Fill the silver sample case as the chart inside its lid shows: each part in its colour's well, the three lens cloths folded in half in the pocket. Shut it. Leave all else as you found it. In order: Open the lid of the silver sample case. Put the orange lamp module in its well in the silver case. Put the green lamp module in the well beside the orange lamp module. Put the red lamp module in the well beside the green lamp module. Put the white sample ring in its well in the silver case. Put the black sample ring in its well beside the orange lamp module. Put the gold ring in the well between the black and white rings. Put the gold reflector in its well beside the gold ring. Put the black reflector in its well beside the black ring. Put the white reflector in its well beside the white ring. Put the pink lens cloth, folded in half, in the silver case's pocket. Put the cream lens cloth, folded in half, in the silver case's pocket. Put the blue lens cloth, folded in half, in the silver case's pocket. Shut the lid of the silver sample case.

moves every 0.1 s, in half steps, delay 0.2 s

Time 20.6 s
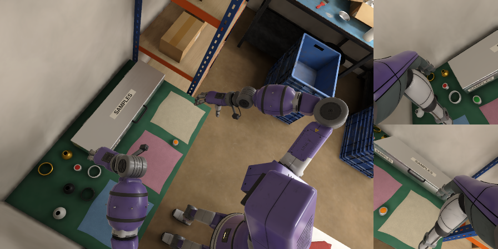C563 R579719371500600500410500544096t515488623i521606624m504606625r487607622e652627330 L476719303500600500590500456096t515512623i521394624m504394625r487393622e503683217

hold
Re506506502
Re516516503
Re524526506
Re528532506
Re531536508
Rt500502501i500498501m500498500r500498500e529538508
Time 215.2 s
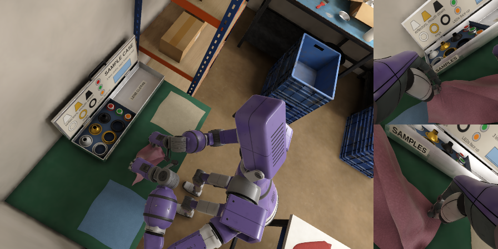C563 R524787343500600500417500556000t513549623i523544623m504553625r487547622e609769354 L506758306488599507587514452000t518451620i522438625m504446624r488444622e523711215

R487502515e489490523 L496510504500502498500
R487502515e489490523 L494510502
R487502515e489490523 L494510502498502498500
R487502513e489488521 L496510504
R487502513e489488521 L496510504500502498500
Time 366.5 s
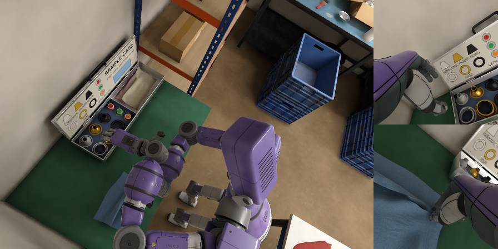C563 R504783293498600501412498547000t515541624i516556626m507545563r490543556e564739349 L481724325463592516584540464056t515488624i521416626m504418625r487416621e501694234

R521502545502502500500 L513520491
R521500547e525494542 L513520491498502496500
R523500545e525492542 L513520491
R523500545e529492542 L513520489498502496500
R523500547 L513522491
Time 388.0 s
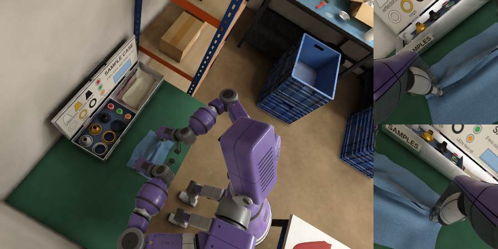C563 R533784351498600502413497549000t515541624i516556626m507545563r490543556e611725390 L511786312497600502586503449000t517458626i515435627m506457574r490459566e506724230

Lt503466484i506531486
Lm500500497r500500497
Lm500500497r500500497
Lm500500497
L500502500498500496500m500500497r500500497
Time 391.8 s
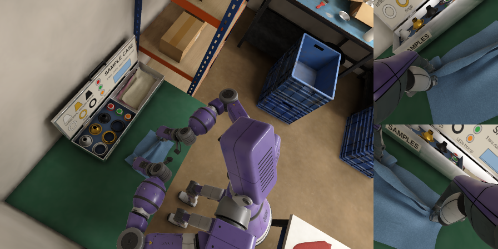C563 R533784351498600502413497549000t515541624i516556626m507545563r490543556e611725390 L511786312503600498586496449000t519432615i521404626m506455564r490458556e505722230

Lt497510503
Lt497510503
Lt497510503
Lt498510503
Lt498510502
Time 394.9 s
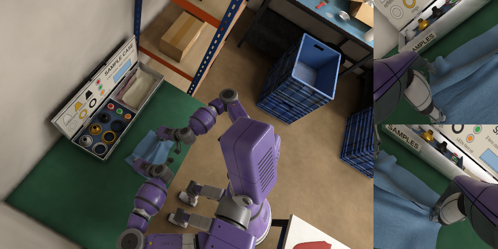C563 R533784351498600502413497549000t515541624i516556626m507545563r490543556e611725390 L511785311499600500588501452055t507501624i521407626m506455564r490458556e505723229

hold
hold
L500500500t507500501i497501500m500501506r500501505
L502498500t509494501i494508500m500501510r500502510
L502496502500502500500t507489501i494513500m500501509
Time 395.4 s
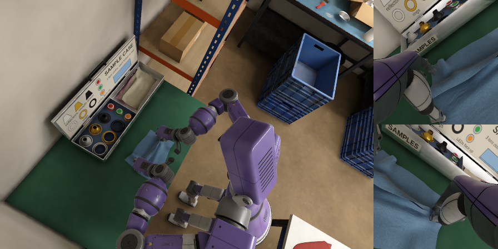C563 R533784351498600502413497549000t515541624i516556626m507545563r490543556e611725390 L511782311499600500587500451055t508501624i520407626m506456565r490458557e505721229

L502496504500504500500t503490500i497512500
L504496504t501490500i500511500
L504498502500504500500t500491500i500512500
L504498502t500490500i500505500
L502500502500504498500t500491500i500506500
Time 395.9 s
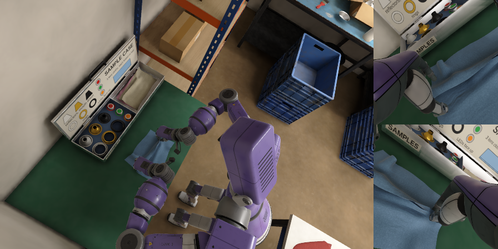C563 R533784351498600502413497549000t515541624i516556626m507545563r490543556e611725390 L512781312499600500586501449031t515487625i515425626m506457574r490460566e505721229

L502502502t500502500
L500504500t501495499i501512498m500500499r500500499
Lt500498500i500501500m500500501r500501500
L500504500t500495500m500500501r500500501
Lt500494499i500502499m499500500r499500500
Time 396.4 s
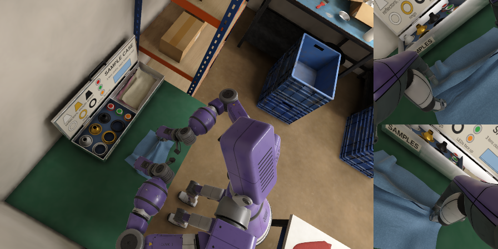C563 R533784351498600502413497549000t515541624i516556626m507545563r490543556e611725390 L512782312500600500585500447018t515479624i516435625m506457574r490460565e505721229

Lt500498500i500499500m499500500r500499500
hold
hold
Li499498500m501500500
Lr500501500
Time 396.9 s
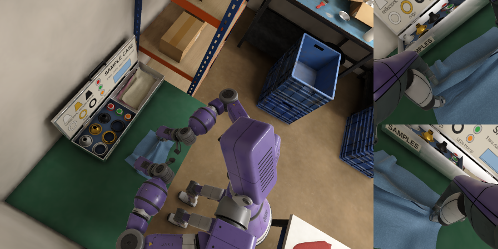C563 R533784351498600502413497549000t515541624i516556626m507545563r490543556e611725390 L512782312500600500585500447017t515476625i515431625m506457574r490459566e505721229

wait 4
L500502500
L502506500500500502500
L502508500
L502506500
L500506500502500502500
L500508500
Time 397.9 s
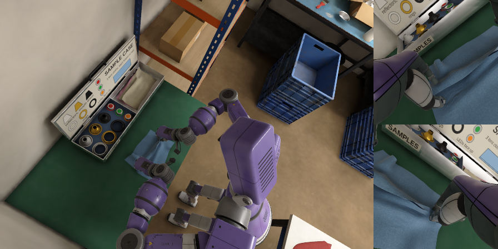C563 R533784351498600502413497549000t515541624i516556626m507545563r490543556e611725390 L512783312499600500585501448018t515476625i515430625m507457574r490460566e505722229

L502508500
L502506500
L500506500
L500508500
L500508500500498502500
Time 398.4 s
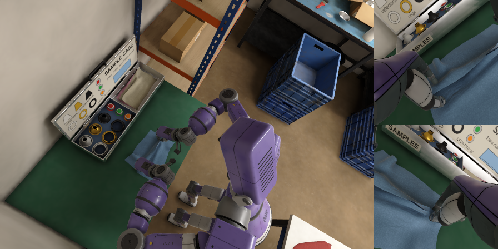C563 R533784351498600502413497549000t515541624i516556626m507545563r490543556e611725390 L513785312499600501585502447018t515476625i515430625m507457574r490460566e505723229

L500506500
L500506500500500500500
L500506500
L500500500
hold
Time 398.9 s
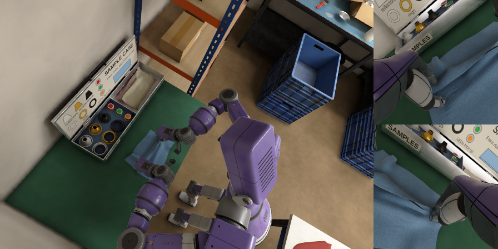C563 R533784351498600502413497549000t515541624i516556626m507545563r490543556e611725390 L512787312498600501585502448018t515476625i515430625m507457574r490460566e506724230

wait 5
Lt500499500
L500502500
hold
hold
Lt501487500
Lt500488500
Lt500487500
Lt501483497
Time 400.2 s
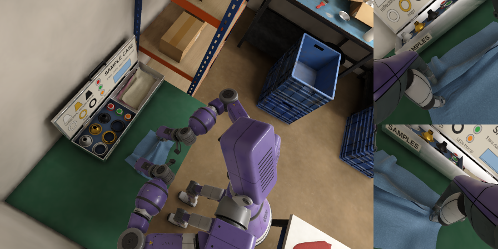C563 R533783351498600502413497549000t515541624i516556626m507545563r490543556e611725390 L513786312498600501585502448016t515474625i515430625m507457574r490460566e506724230

Lt502479494
Lt502483495
Lt500500499
Lt499509502
Lt499511503
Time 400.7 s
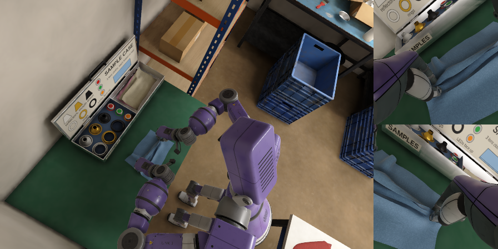C563 R533784351498600502413497549000t515541624i516556626m507545563r490543556e611725390 L512787312498600501585502448000t516451621i515429625m507457574r490460566e506724230

Lt500507502
hold
hold
hold
L502502498500500502500
hold
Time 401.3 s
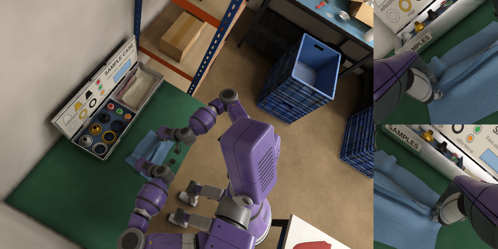C563 R533784351498600502413497549000t515541624i516556626m507545563r490543556e611725390 L512787312498600501585502448004t516462624i515430625m507457574r490460566e506724230

L502502500502500502500t500502501
Lt499505501
L500502500500500500500t499506501
Lt499507501
Lt498507501
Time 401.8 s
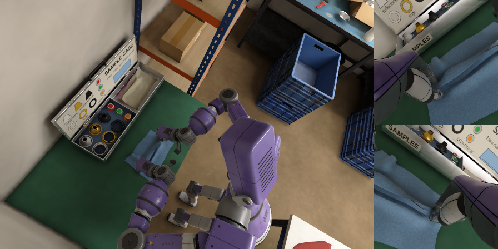C563 R533784351498600502413497549000t515541624i516556626m507545563r490543556e611725390 L513787312497600502585504448004t516462624i515430625m507457574r490460566e506724229

Lt499500500i500502500
Lt500498500i500505500
hold
Lt500498500i500505500
Lt500497500i501505500
Li501505500
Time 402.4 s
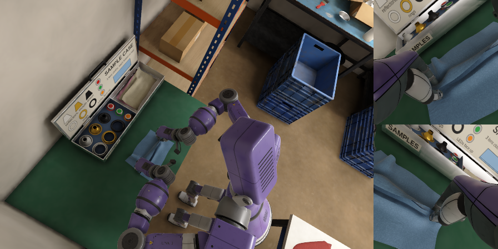C563 R533784351498600502413497549000t515541624i516556626m507545563r490543556e611725390 L513787312497600502585504448002t515462624i515434625m507457574r490460566e506724229

Lt500497500i501505500
Lt500496500i500505500
Lt500495500i500506500
Lt500494500i500506500
Lt500493499i501507499
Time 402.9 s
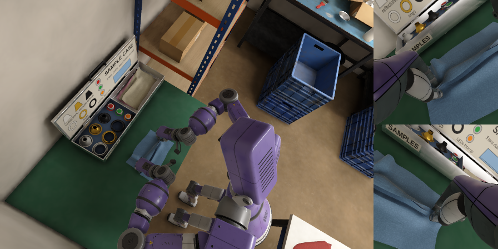C563 R533783351498600502413497549000t515541624i516556626m507545563r490543556e611725390 L513786312497600502585503448000t515461625i516440626m507457574r490460566e506724229

Lt500492499i501508499
Lt500491497i501508497
Lt502481493i504519493m500500498r500499498
Lt504469487i506531487m500500497r500500497
Lt504466485i506535484m500500497r500500497
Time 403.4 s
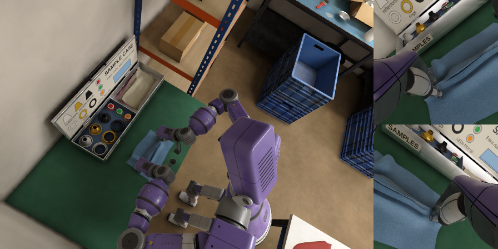C563 R533784351498600502413497549000t515541624i516556626m507545563r490543556e611725390 L512786312496600502585504448000t515458625i516442626m507457574r490460565e506724229

Lt503467485m500500497r500500497
Lt504466484i506534483m500500497r500500497
Lm500500497r500500497
Lm500500497r500500497
Lm500500497r500499497
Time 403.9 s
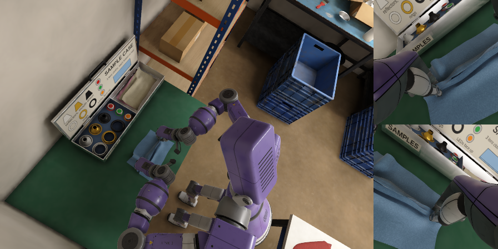C563 R533784351498600502413497549000t515541624i516556626m507545563r490543556e611725390 L512786312496600502585504448000t514458626i516444627m507456569r490460561e506724230

Lm500500497
Lm500500497r500499498
Lr500499498
Lm500499498
Lr500499499
Lr500499500
